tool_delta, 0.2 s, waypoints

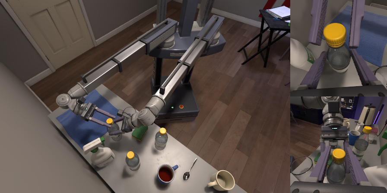R -181 655 318, 90 32 -29, -31 0 -95, 38. L -187 732 319, -76 65 8, 11 0 99, 60. Camera 868, -2 81 58, 100 2 0

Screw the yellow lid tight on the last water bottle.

R500500500500500500489 L500500500500500500490
